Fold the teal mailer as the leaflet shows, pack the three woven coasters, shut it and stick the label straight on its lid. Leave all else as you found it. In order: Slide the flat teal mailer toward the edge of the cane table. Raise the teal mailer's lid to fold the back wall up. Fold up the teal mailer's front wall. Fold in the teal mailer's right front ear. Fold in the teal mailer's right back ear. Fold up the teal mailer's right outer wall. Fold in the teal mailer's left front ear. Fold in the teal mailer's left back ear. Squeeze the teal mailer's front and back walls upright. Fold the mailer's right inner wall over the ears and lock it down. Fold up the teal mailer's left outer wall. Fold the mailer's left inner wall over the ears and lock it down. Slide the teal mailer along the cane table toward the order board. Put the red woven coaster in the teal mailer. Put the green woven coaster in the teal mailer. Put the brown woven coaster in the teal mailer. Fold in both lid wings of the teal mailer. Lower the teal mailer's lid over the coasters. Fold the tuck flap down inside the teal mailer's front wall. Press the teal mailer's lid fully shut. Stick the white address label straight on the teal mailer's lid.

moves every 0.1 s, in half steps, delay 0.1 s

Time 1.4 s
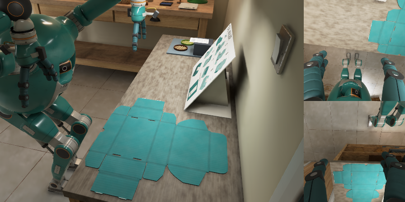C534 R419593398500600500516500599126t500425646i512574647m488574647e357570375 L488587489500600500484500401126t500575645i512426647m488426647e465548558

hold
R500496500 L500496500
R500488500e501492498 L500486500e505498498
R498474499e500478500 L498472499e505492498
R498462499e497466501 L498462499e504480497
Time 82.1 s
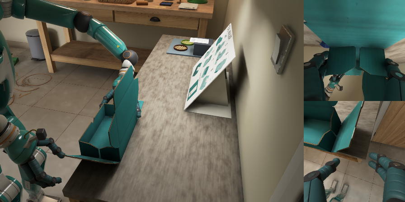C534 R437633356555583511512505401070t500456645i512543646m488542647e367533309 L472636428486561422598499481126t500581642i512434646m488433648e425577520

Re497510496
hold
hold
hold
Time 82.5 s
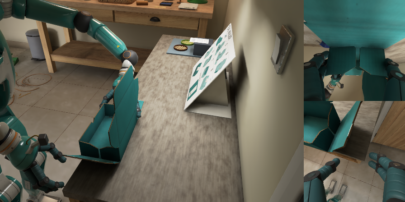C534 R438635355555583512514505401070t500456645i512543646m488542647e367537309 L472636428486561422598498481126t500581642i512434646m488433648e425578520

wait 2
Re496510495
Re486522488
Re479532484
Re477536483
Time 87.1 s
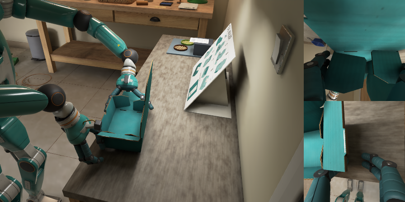C534 R463637375542590506485513402030t500478646i512525646m488525646e387555325 L477637435495561421600500494126t500605624i512433648m488430648e423577524

R515510524493504501500t500505500i500496500m500496500 Lt500493505
R511514517494504503500t500503500i500496500m500496500
R510514515t500501501i500496500m500496500
R510514512t500500502i500496500m500496500
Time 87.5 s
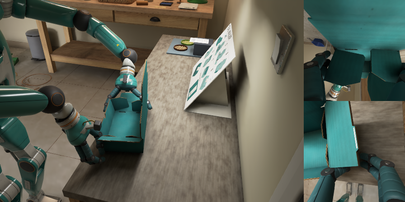C534 R464637376545589506486513402006t500497642i512520646m488520646e388555326 L476637434495561421600499493126t500604624i512434648m488432648e423577524

R508514511t500498503i500496500m500496500
R508516511i500496500m500496500
R507516513494502503500i500496500m500496500
R506516510498498499500i500496500m500496500
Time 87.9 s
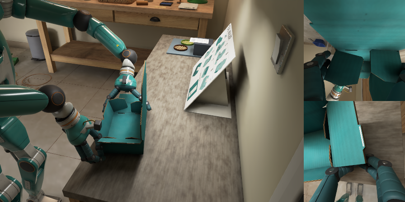C534 R464637375545589505485513402000t500503642i512515646m488515646e388554326 L475637433494561421600499491126t500604624i512434648m488432648e424577523

R506516510504496493500t500492503i500496500m500496500
R506514510507494490500i500496500m500495500
R503512511508492489500i500495500m500495500
R503510511508492489500i500495500m500495500
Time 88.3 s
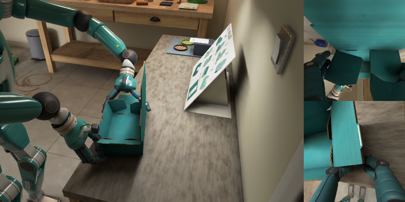C534 R464638374551585515492522403000t500502643i512512647m488511647e383557321 L475637432492561421599499489126t500604625i512434648m488432648e424578523

R505508512510492490500i500494500m500494500
R505506512510490490500i500494499m500494499
R505504512511490488500t500496502i500497499m500497499
R505502512511492488500t500497501i500497498m500497498
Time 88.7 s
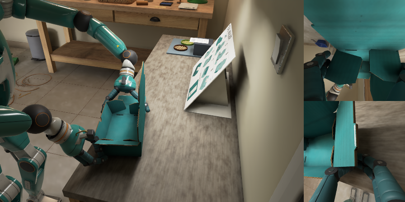C534 R464638374556579526500531405000t500500644i512508647m488508648e380559317 L474637431491561422599499488126t500603625i512434648m488432648e424578522

R504502514508494489500
R505500512506496494500
R505502512501498498500t500498501i500497499m500496499
hold
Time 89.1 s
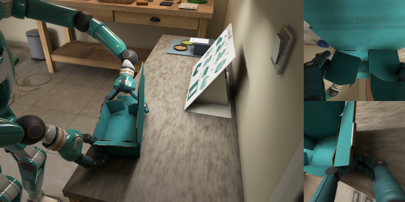C534 R464638374559573534507538408000t500500644i512509647m488508647e376561315 L474637431490561422599499486126t500601626i512434648m488432648e424577522

hold
Rt500497501
Rm500497499
hold
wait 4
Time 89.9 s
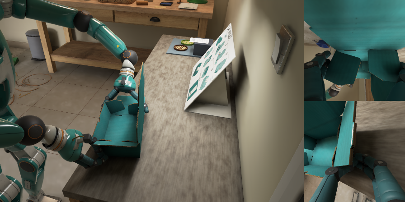C534 R464638374560573534507537408000t500501644i512509647m488508647e376561315 L474637431490562422599499486126t500601626i512434648m488432648e424577521

hold
hold
hold
hold
R504500514
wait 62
R489498499 L491498486
R473494483497500501500t500495501i500498499m500498499 L494498490
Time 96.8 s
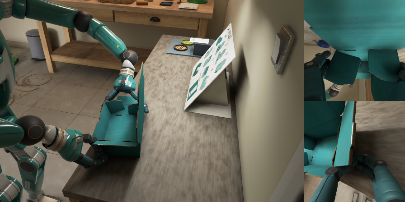C534 R463638374560573534507538408000t500500644i512509647m488508647e375561314 L473637430489561422599499485126t500601627i512434648m488431648e424578521

R461492472493500501500t500488501i500504499m500505499 L501498494501506498500t500497502i500501500m500501500
R453490468487498500500t500477501i500516500m500515499e467478473 L510496498501498498500i500502501m500503501
R449488468484496500500t500472501i500526500m500525500 L515498501501494498500t500498502i500503501m500505502
R450486471484496500500t500470500i500529500m500529500 L515498501501492498500t500497502i500503501m500506502
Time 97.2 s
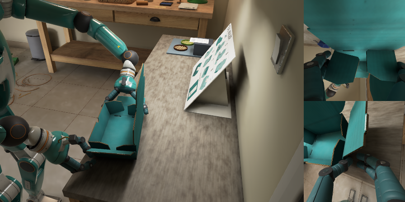C534 R455636369559574531509532406016t500484645i512517647m488516646e370558310 L474637430489562422599499485126t500599628i512435648m488431648e425578520

R449484473484496500500t500477500i500522500m500522500 L515498501500492500500i500503500
R448484474485496499500 L513498500500492500500t500497502i500503500m500505501
R449482477485496499500m500506500 L509500500t500497502i500503500m500505501
R448480479485496499500 Lt500496502i500503500m500506501
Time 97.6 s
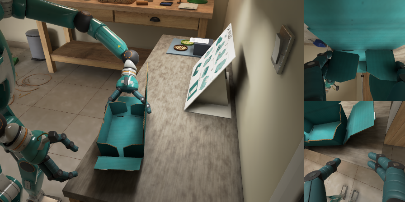C534 R444633363559577524512521403068t500457646i512542647m488541647e362553304 L477637430494562422600498491126t500596630i512439649m488435649e425577520

R450478480485496499500 Lt500496503i500503501m500506501
R452482479487498500500 Lt500496503i500504501m500506501
R471490487493498501500 Lt500495503i500506501m500506501
Lt500495503
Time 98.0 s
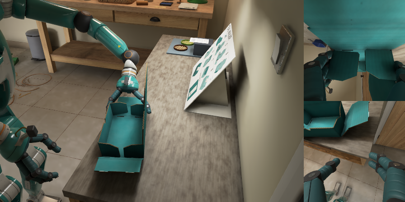C534 R434628358559579517514511402070t500456646i512543647m488543647e353549301 L478637430494562422600498491126t500594632i512441649m488439650e425577520

R500500500499500502500 Lt500479513i500522498m500520498
Lt500479513i500524498m500521498
Lt500477513i500524498
Lt500483510i500519499m500511499
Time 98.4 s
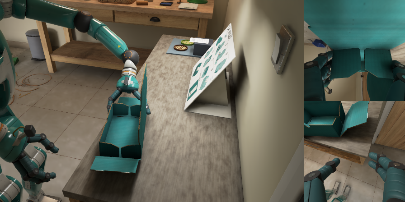C534 R433628358559579517514511402070t500456646i512543647m488543647e352548300 L478637430494562422600498491126t500593634i512444648m488445648e425577520

Lt500485509i500515500m500508500
Lt500486508i500513500m500506500
Lt500487507i500512500m500505500
Lt500488507i500511500m500504500
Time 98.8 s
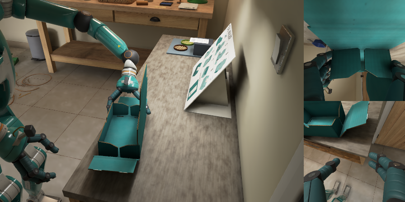C534 R433628358559579517514511402070t500456646i512543647m488543647e352548300 L478637430494562422600498491126t500592635i512442646m488443647e425577520

Lt500489507i500510501
Lt500490506i500510501m500504500
L498498499i500509501
L496498500
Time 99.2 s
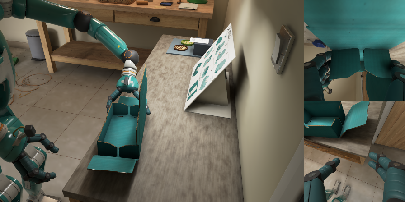C534 R433628358559579517514511402070t500456646i512543647m488543647e352548300 L478637430494562422600498491126t500592635i512441646m488442647e425577520

hold
Lt500491505m500504500
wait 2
Lt500494504i500507501m500503501
Lt500499501i500502500m500501500
Lt500501500i500499500m500499500
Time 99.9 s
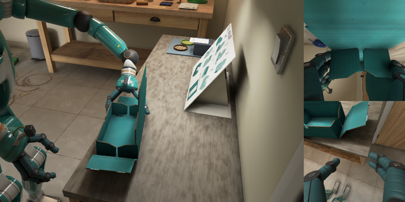C534 R433628358559579517514511402070t500456646i512543647m488543647e352548300 L477636430494562422600498491126t500591636i512440646m488441646e425577520

Lt500502499i500498500m500498500
Lt500502498i500497500m500497500
Lt500502498i500495500m500496500
Lt500503497i500485498m500481497
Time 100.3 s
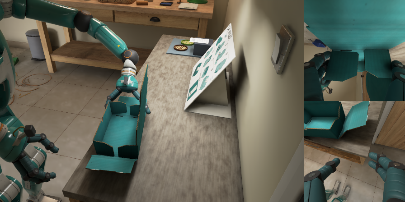C534 R433628358559579517514511402070t500456646i512543647m488543647e352548300 L477636430494562422600498491126t500595633i512437646m488436646e425577520

Lt500503496i500480494m500475492
Lt500500498i500484495m500477491
Lt500497501
Lt500493505i500497499m500501500
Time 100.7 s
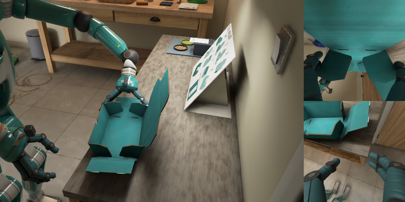C534 R433628358559579517514511402070t500456646i512543647m488543647e352548300 L477636430494562422600498491126t500597630i512417641m488410638e425577520

Lt500492507m500503500
Lm500497497
Lt500498501i500506503m500493496
Lt500486507i500515507m500507503
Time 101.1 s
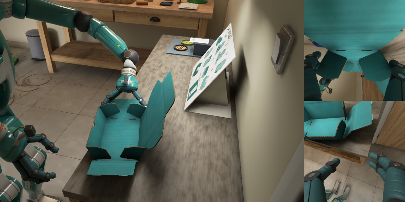C534 R433628358559579517514511402070t500456646i512543647m488543647e352548300 L477636430494562422600498491126t500590636i512416641m488409636e425577520

Lt500480509i500516506m500515507
Lt500482508i500518506
Lt500506498i500488495m500501501
hold
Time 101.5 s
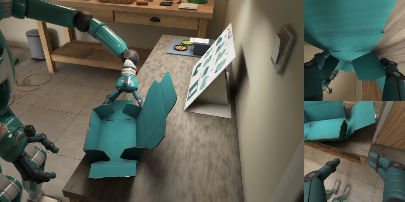C534 R433628358559579517514511402070t500456646i512543647m488543647e352548300 L477636430494562422600498491126t500572644i512434648m488420642e425577520

L503500499
L507500499500498500500
L509498500
L511500501
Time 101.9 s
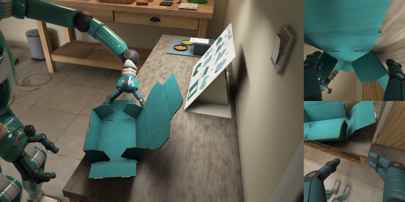C534 R433628358559579517514511402070t500456646i512543647m488543647e352548300 L478636430494562422600498491126t500585640i512416641m488416641e425577520

L509500500
L507500499
L505500498
hold
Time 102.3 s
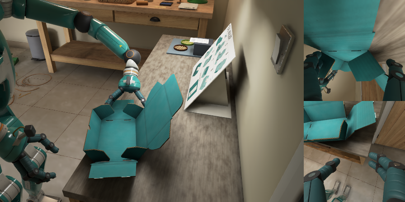C534 R433628358559579517514511402070t500456646i512543647m488543647e352548300 L480636430494562421600498492126t500585639i512416641m488416641e426577519

hold
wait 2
R515478515504522509500t500505500i500495500m500495500 L499498520t500503498i500496497m500496498
R529454527510544519500t500512500i500488500m500488500e556482523 L496498537500502500500t500512491i500487491m500487492
R536444535513552523500t500508500i500493500m500493500e571476533 L491502543500510500500t500516487i500483488m500483489
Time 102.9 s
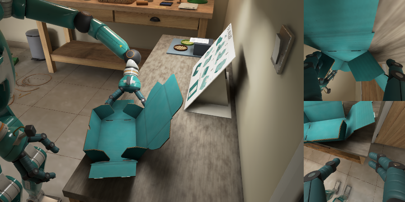C534 R434627359558580515508512401068t500457646i512542647m488542647e354548301 L480636431494562422600498491126t500586639i512415641m488416640e425577519

R538448534513552523500t500506499i500496499m500496499e572478539 L486508538498518499500
R542456536514552525500t500503500i500497500m500497500 L482514534498522499500
R547462539514552525500t500505499i500496499m500496499 L480516525500520500500
R552474543512554524500t500512498i500490499m500490499 L485512515500514500500
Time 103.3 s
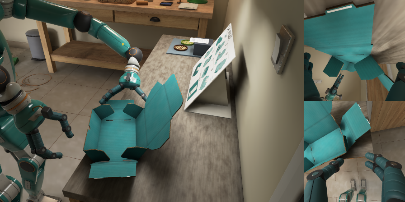C534 R443616366546589502467520408051t500466645i512534646m488534646e370543309 L477637439486561422598498481126t500601627i512400630m488399630e424578522

R552484546511554522500t500502500i500499500m500499500
R554492547513552523500t500497501i500500501m500501501
R555498545513552523500
R556504544512552524500m500501500
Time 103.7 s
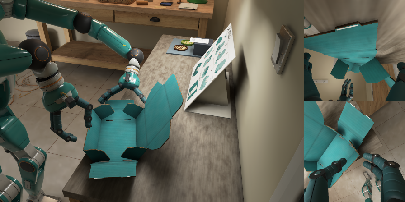C534 R454612375530595495430518431042t500471645i512530646m488530646e386544324 L475639441482561423597497475126t500602626i512400630m488399629e424579521

R558504545512552524500t500499500
R558508545513552523500
R555514541511552522500
R548530537510548519500
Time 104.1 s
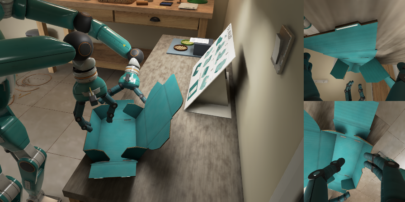C534 R466613385510599497407508464045t500468645i512530647m488530646e399548343 L475639441482561423597497475126t500602626i512400630m488399629e424579521

R537550533509540516500
R523574521506524510500
R511586513
R504586505
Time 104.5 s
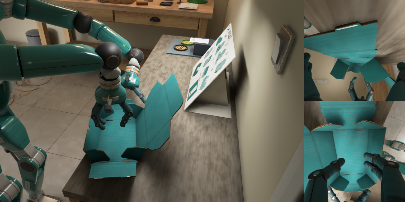C534 R473625392497600502400498492045t500468645i512530647m488530646e405558366 L475639441482561423597498475126t500602626i512400630m488399629e424579521

R503578504
R502552501
R503526499
hold
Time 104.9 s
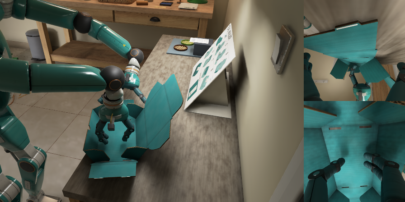C534 R474638393498600502400498492045t500468645i512530647m488530646e405565370 L475639441482561423597497475126t500602626i512400630m488399629e424579521

R500502500
hold
hold
hold
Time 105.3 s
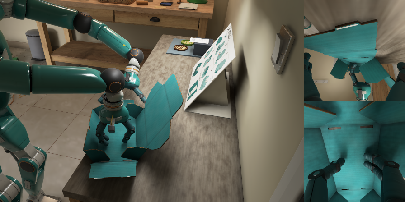C534 R474639393498600502400499492045t500468645i512530647m488530646e405565371 L475639441482561423597497475126t500602626i512400630m488399629e424579521

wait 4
R501504498
R501508498
R500510500
R499510502
R499510502
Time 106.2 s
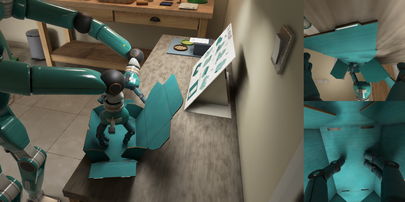C534 R474641393499600502400499492045t500468645i512530647m488530646e405566371 L475639441482561423597497475126t500602626i512400630m488399629e424579521

R495512504500504500500
R489510508499510502500
R483510511501516503500
R477510513501518503500t500501501
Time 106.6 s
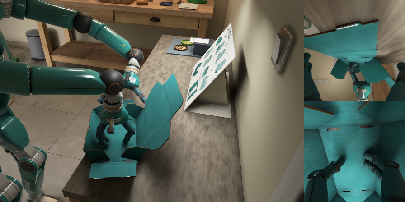C534 R474641393500600501400500495046t500467645i512529646m488530646e405566370 L475639441482561423597497475126t500602626i512400630m488399629e424579521

R475508514501516503500i500502500
R475508514501516503500t500504500i500499500m500498500
R477510513500518504500t500510498i500495499m500494499
R478508511500518504500t500515497i500491498m500491498
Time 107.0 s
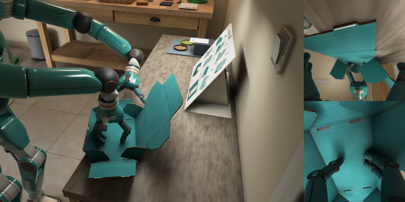C534 R470641396501600502400501508049t500464646i512530646m488530646e404565364 L475639441481561423597498475126t500602626i512400630m488399629e424579521

R476508510500516504500t500515497i500492498m500491498
R476508510501516503500t500498501i500505501m500505501
R482506508501514503500t500492502
Rt500490503i500508502
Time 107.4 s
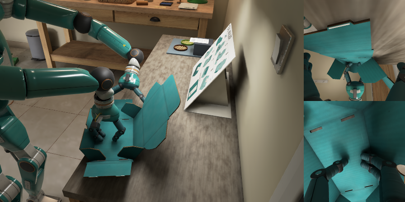C534 R466641398501600501402500520030t500476644i512523645m488523645e403565360 L475639441482561423597497475126t500602626i512400630m488399629e424579521

R496508503t500492502i500506501
R497508501t500492502i500506501
hold
hold
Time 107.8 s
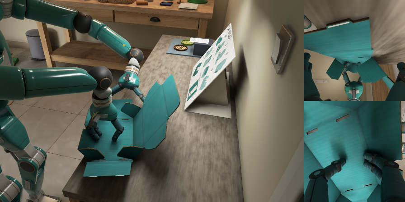C534 R465641398500600502403500523043t500471645i512530647m488530646e403565359 L475639441482561423597497475126t500602626i512400630m488399629e424579521

Rt500492501i500504500
hold
Rt500491501
R500512500t500491502
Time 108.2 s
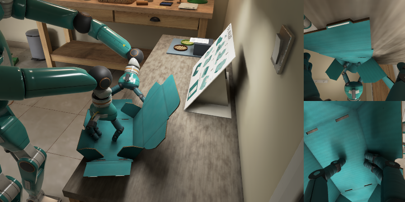C534 R465641399500600502403500523044t500470645i512532647m488530646e403565359 L475639441482561423597497475126t500602626i512400630m488399629e424579521

R500518500i500501501
R500524500
R500526500
R500528500t500491502i500500501
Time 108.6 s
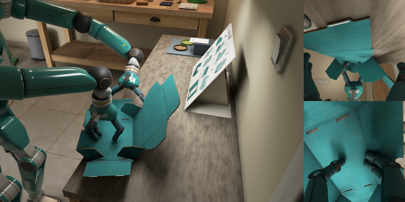C534 R465641399500600501403500523045t500469645i512533646m488530646e403565360 L475639441482561423597497475126t500602626i512400630m488399629e424579521

R498530499i500499501
hold
Rt500490502i500498501
R500530500503500504500
Rt500490503i500497501
